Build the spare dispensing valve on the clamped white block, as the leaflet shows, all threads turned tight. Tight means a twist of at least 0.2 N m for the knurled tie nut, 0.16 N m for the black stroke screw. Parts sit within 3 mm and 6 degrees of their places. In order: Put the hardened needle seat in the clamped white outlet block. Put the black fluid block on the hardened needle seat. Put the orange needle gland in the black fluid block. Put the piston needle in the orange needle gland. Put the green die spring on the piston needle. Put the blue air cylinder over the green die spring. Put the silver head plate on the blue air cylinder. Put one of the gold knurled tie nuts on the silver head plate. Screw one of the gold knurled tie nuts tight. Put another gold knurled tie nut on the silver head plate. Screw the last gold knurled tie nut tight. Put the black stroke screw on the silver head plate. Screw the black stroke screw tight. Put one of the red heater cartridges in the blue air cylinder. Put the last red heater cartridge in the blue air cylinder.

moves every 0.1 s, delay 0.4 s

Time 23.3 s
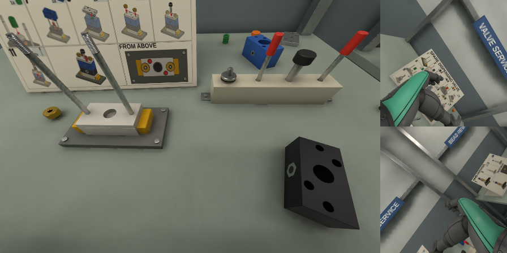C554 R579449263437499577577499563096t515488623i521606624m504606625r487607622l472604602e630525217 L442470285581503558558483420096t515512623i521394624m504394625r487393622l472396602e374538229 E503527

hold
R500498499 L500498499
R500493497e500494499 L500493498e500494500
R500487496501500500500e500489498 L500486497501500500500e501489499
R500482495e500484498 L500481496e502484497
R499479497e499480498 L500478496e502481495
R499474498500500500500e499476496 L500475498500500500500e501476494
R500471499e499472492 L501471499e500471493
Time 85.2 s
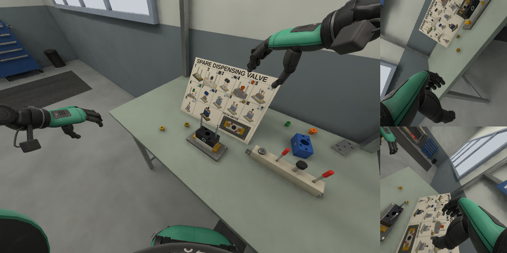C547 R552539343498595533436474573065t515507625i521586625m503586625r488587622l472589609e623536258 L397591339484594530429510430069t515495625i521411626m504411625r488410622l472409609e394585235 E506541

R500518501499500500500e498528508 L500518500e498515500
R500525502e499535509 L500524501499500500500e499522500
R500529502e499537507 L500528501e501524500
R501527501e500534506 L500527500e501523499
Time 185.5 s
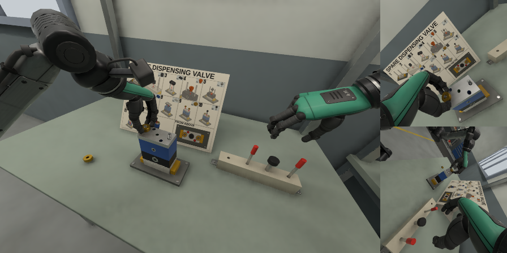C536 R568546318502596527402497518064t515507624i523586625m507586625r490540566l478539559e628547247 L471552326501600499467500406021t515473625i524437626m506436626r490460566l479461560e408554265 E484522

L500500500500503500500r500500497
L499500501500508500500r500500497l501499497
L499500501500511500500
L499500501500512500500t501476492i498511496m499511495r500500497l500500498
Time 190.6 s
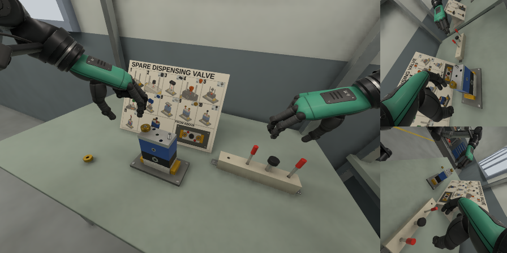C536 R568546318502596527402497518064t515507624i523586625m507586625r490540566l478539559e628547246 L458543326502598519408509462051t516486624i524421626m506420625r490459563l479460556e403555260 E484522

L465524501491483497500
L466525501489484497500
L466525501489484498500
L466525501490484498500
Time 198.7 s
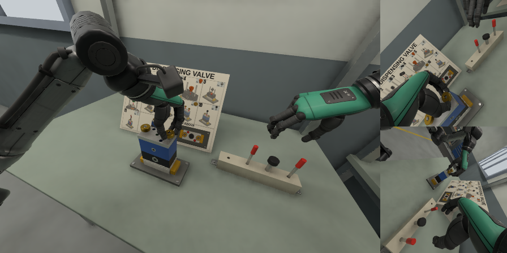C536 R568546318502596527402497518064t515507624i523586625m507586625r490540566l478539559e628547247 L489551321501600500444500417018t514473625i524440626m506440625r489457556l478458551e417555270 E484522

Lt500502500i500498500m500497500
Lt500505499i500493499m500494500r500501501l500501501
Lt501506499i500490499m500492500r501503503
Lt501502499i500493499r500502506l501502505
Lt501498500r500501505l501501504
L498499500l501502504
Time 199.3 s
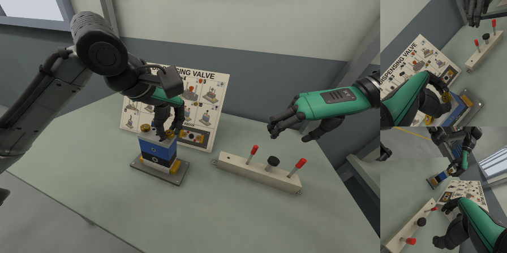C536 R568546318502596527402497518064t515507624i523586625m507586625r490540566l478539559e628547246 L489551321501600500444500417024t514476625i524438626m506437625r489457556l478458551e417555270 E484522

L491499505r500500502l501501503
L483499508500501500500t500499500r500500502
L479500500r500500502l500500502
L481500488r500500502
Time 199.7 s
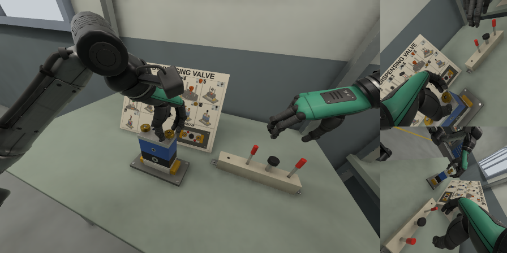C536 R568546318502596527402497518064t515507624i523586625m507586625r490540566l478539559e628547246 L489551321501600500444500417035t515480624i524429625m506430625r490460561l478460555e417555270 E484522

L499500484r500500502l500500501
L519499485l500499501
L528499480499501500500i501504500
L529499477i501509499
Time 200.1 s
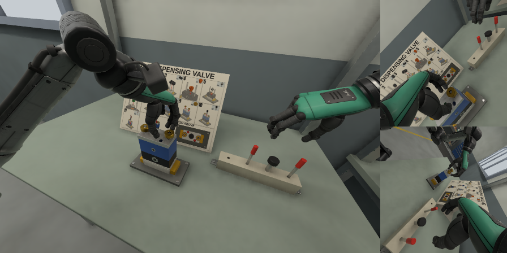C536 R568547318502596527402497518064t515507624i523586625m507586625r490540566l478539559e628547246 L483551322501600500443500418034t515478624i524429625m506429625r490460564l479462558e414556268 E484522

L530499497i500510499
L528500522i500503500m501510498e518484514
L508501529i500499500e502481506
L485501522m500501500e487489497
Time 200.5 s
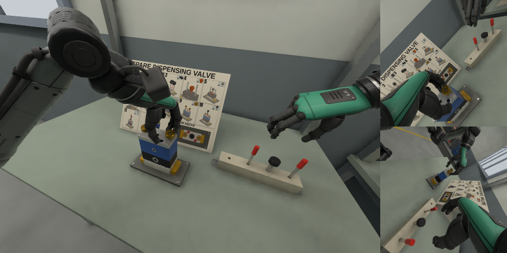C536 R568547318502596527402497518064t515507624i523586625m507586625r490540566l478539559e629546246 L487551316501600500444501417039t515478624i524422626m505425626r490460566l478461559e415556267 E484522

L475499519m500499500
L473500520m500499501
L468500502t489496500
L469502480t488487499
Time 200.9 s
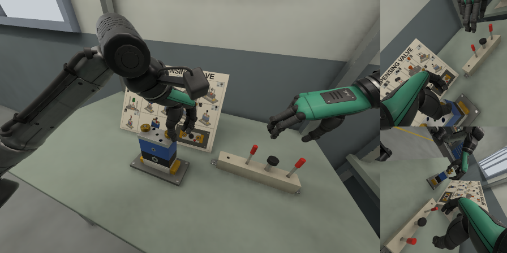C536 R568547318502596527402497518064t515507624i523586625m507586625r490540566l478539559e628547247 L495552322500600499443499418032t515478624i524431625m506430625r490460566l478461559e419552272 E484522

L491501472t495494499
L515499478t498499500
L527498478
L530499477i501507500
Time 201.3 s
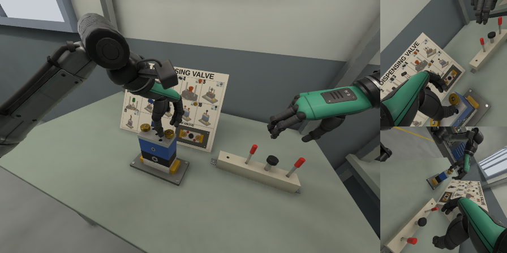C536 R568546318502596527402497518064t515507624i523586625m507586625r490540566l478539559e628547247 L485551326501600500443500418037t518482625i524429625m506429625r490460566l478461559e413551269 E484522

L531499497t501500500i501510499
L528499522i500503500m501510497
L508500529m500503499
L485501522i500499500
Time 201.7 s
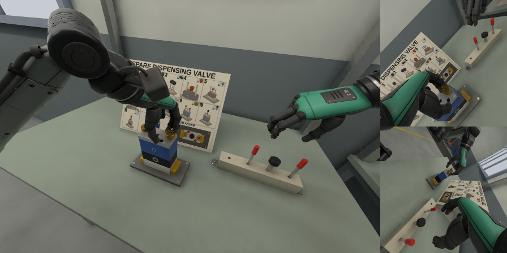C536 R569546318502596527402497518064t515507624i523586625m507586625r490540566l478539559e629546246 L486551316501600500444501417039t514477624i523421626m505425627r490460566l478461559e412553267 E484522

L474501519m500499500
L473501519t492500500
L468501501t486498500
L468502480t481489499
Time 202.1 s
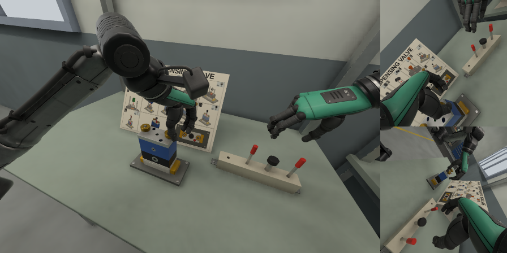C536 R568546318502596527402497518064t515507624i523586625m507586625r490540566l478539559e628547247 L495551322501600499443500418032t515477624i524430625m506430625r490460566l478461559e419551272 E484522

L491501473t494494499
L516498478t500498500
L528498478
L530499477t502500500i501508499
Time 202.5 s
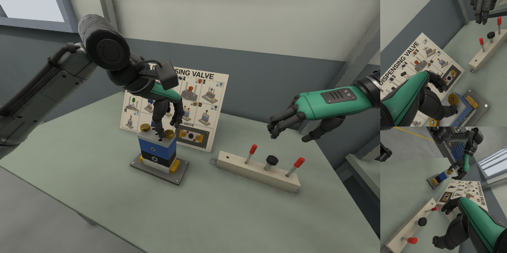C536 R568546318502596527402497518064t515507624i523586625m507586625r490540566l478539559e628547247 L485551326501600500443500418038t518482625i524429625m506429625r490460566l478461559e413552269 E484522

L530499497i500510499
L527499522i500503500m501510499
L508500529i500499500m500503500
L486501522
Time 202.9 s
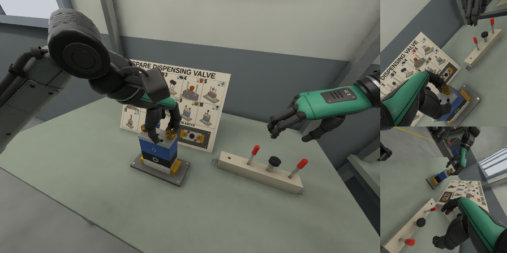C536 R569546318502596527402497518064t515507624i523586625m507586625r490540566l478539559e629546246 L487551316501600500444501417038t514477624i524422626m505425626r490460566l478461559e412553267 E484522

L475500519m500499500
L473501519
L467501501t486498500e478502487
L467502480t481489499
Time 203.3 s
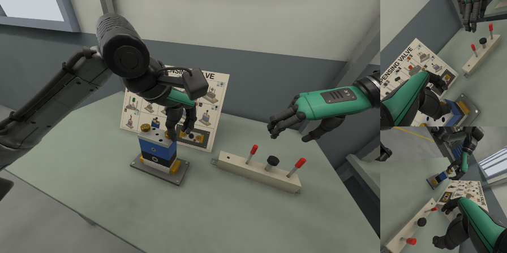C536 R568546318502596527402497518064t515507624i523586625m507586625r490540566l478539559e628547247 L495552322501600499443500418031t515477624i524431625m507430625r490460566l478461559e419551272 E484522

L491501473t494494499
L516499478t500498500
L528498479t502500500
L530499477i503507500
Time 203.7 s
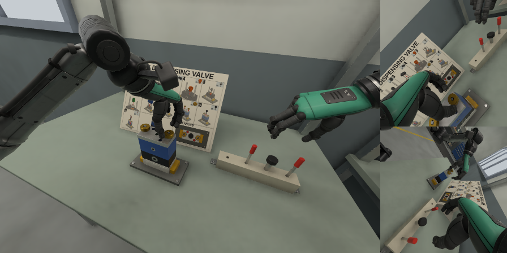C536 R568546318502596527402497518064t515507624i523586625m507586625r490540566l478539559e628547247 L485551325501600500444500417038t519482625i523429625m507429625r490460566l478461559e413552269 E484522

L531499497i501510499
L528499522i500503500m500509498
L508500528
L486501521i500499500m500501500
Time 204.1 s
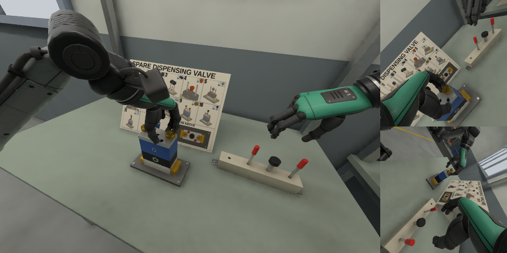C536 R569546318502596527402497518064t515507624i523586625m507586625r490540566l478539559e629546246 L486552316501600500444501417038t514477624i523421626m506425626r490460566l478461559e411553267 E484522

L475500519
L473500520t493500500m500499500
L467501501t488498501
L467502480t486489500
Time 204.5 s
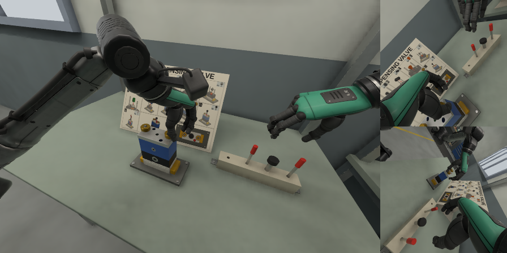C536 R568546318502596527402497518064t515507624i523586625m507586625r490540566l478539559e628547247 L495552322500600499443499418032t515477624i524430626m506430625r490460566l478461559e418551272 E484522

L491501472t494493499
L516498478t497498499
L528498479t499500500
L531499476t501501500i501507499
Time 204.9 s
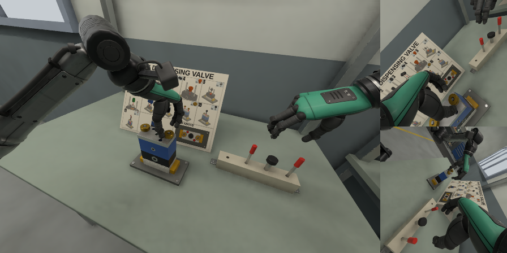C536 R568546318502596527402497518064t515507624i523586625m507586625r490540566l478539559e628547247 L485551326501600500444500417038t519483625i524429625m506429625r490460566l478461559e413552269 E484522

L531499497i501510499
L528499522i500503500m501510498
L508500529i501500500m500504499
L485501521i500499500m500501500
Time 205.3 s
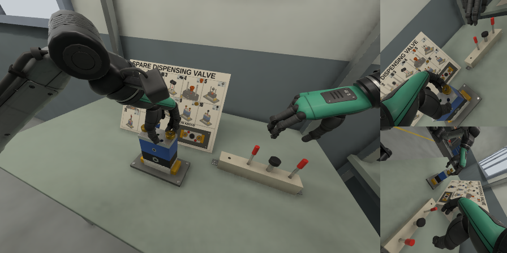C536 R569546318502596527402497518064t515507624i523586625m507586625r490540566l478539559e629546246 L486552316501600500444500417038t514477624i523421626m505425626r490460566l478461559e411553267 E484522

L475500519m500499500
L473501519t492499500
L468501501t486496500e478502487
L468502480t485488499
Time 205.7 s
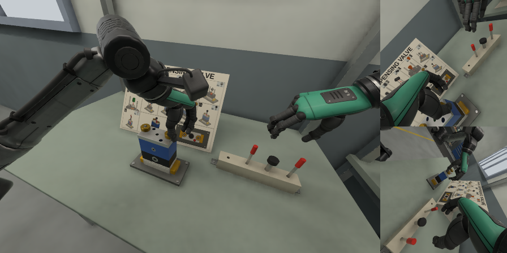C536 R568546318502596527402497518064t515507624i523586625m507586625r490540566l478539559e628546247 L495552322500600499443499418032t515477624i524430625m506430625r490460566l478461559e418551272 E484522

L491501472t495494499
L516498478t499499500
L528498479t501500500
L531499476t502501500i501506499
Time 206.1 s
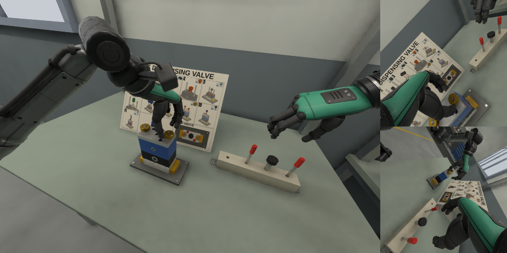C536 R568546318502596527402497518064t515507624i523586625m507586625r490540566l478539559e628547247 L485552326501600500443500417037t517482625i524430625m506429625r490460566l478461559e413552269 E484522

L531499496i500510499m501504500
L528499522i500503500m501509499
L508500529i501500500
L485501521i500499500
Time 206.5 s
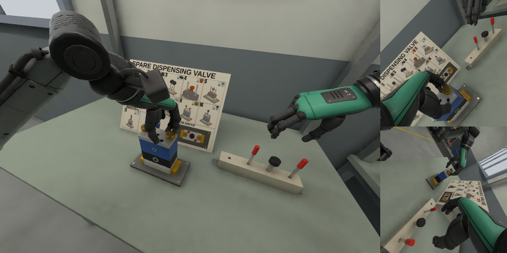C536 R569546318502596527402497518064t515507624i523586625m507586625r490540566l478539559e629546246 L486552317501600500444501417038t514477624i523422626m505426626r490460566l478461559e411552266 E484522

L475500519i500499500m500499500
L474500521t492499500m500499500
L475501510t486496500
L478501497t482487499
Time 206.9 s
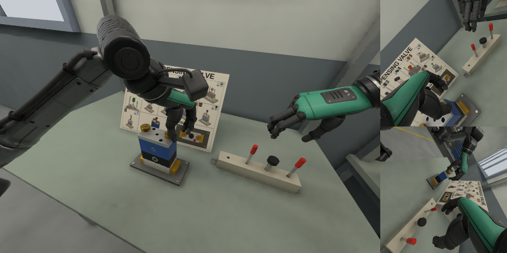C536 R568546318502596527402497518064t515507624i523586625m507586625r490540566l478539559e628547247 L495552322500600499443499418032t515477624i524430625m506430625r490460566l478461559e418550272 E484522

L490501490t495493499
Lt500499500
hold
hold
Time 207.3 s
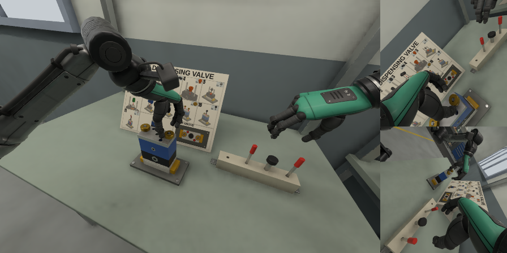C536 R568546318502596528402497518064t515507624i523586625m507586625r490540566l478539559e628547247 L486552327501600500444500417038t518482625i524429625m506429625r490460566l478461559e414551270 E484522

L492500491
L488499482
L501498481
L519499484
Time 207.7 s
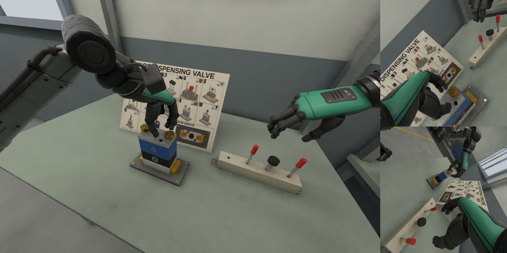C536 R568546318502596527402497518064t515507624i523586625m507586625r490540566l478539559e628547247 L483552324501600500443500418032t514477624i524429625m506429625r490460566l478461559e411552268 E484522

L529499480
L531499476i502508499
L531499496i501511499m501504499
L528499522i500503500m501510498
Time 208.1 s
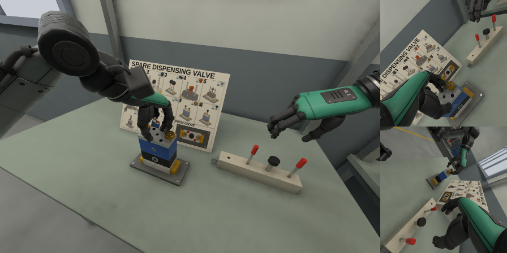C536 R569546318502596527402497518064t515507624i523586625m507586625r490540566l478539559e629546246 L481552319501600500444501417034t514477624i523427626m506429625r490460566l478461559e409553265 E484522

L508500530
L485501522i500499500m500501500
L475500519500500500500i500499500m500499500
L473501519e488497494
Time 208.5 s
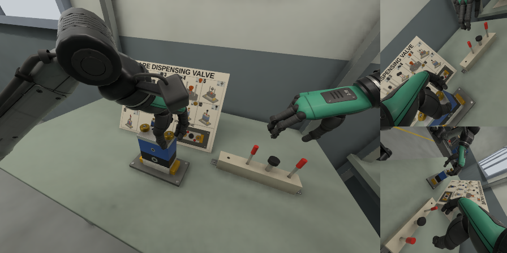C536 R568546318502596527402497518064t515507624i523586625m507586625r490540566l478539559e628546247 L492552315501600500443500418034t514477624i524430625m506427626r490460566l478461559e414552270 E484522

L468501502t489499500
L465502481t483493500
L488502474t489493499
L515499479t496498500
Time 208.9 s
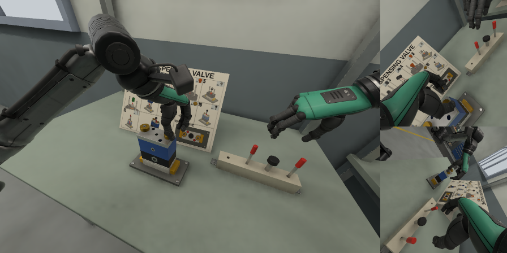C536 R568546318502596527402497518064t515507624i523586625m507586625r490540566l478539559e628547247 L491552324501600499443499418034t529479624i524430625m507430625r490460566l478461559e416551271 E484522

L529498479t499500500
L533498475
L540499491t501500500i506507499m500501500
L537499515i502511499m501506499
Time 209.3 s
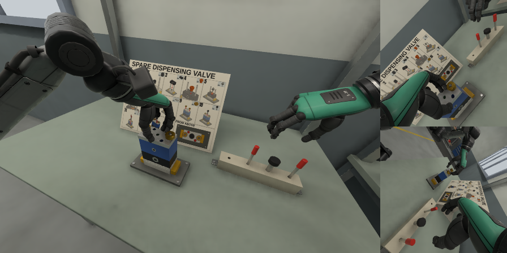C536 R569546318502596527402497518064t515507624i523586625m507586625r490540566l478539559e629546246 L482552319501600500444500417034t515478624i523428626m507429625r490460566l478461559e409552265 E484522

L511499526i500502500m501505499
L484501522
L473500520m501500500
L474500522i500499500
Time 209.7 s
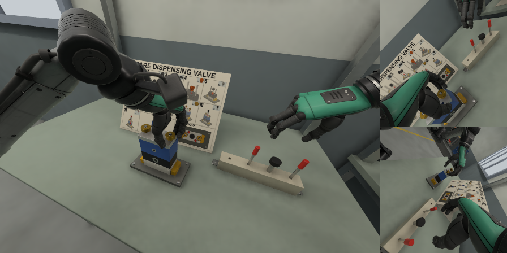C536 R568546318502596527402497518064t515507624i523586625m507586625r490540566l478539559e629546246 L492552315500600499444499417036t514477624i524428626m506425626r490460566l478461559e414551269 E484522

L476501510
L477501496t476495500
L490501488t473491499
L511500484t492495499
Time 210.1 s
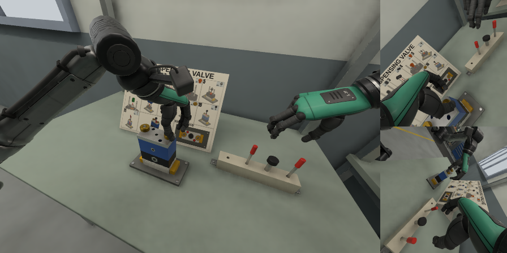C536 R568547318502596527402497518064t515507624i523586625m507586625r490540566l478539559e628547247 L491552324501600499443499418034t530479624i524430625m507430625r490460566l478461559e416550271 E484522

L516499487t501499500
Lt504501501
hold
L499500501
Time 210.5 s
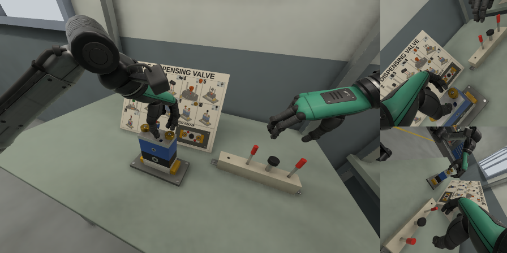C536 R569546318502596527402497518064t515507624i523586625m507586625r490540566l478539559e629546246 L485552323501600499444500417033t513478624i524429625m507429625r490460566l478461559e412552268 E484522

Lt501497500i500503500m500503500
L500499500500500499500t501494500i500505500m500505500
L499499500i500505500m500505500
Lt500495500i500505500m500505500
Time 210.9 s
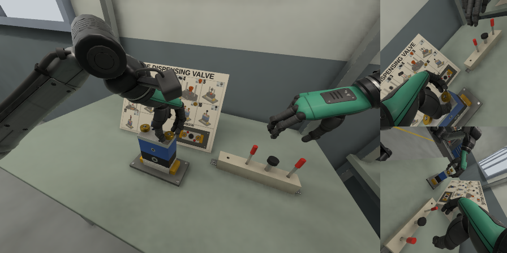C536 R568547318502596527402497518064t515507624i523586625m507586625r490540566l478539559e628547247 L488552320500600499443500418032t514477625i524429625m507429625r490460566l478461559e413552269 E484522

Lt500500499i500505500m500505500
L500500501i500506500m500505500
Lt500492498i499503499m500502499
Lt501479494i498507497m499506496r500500498l501500498
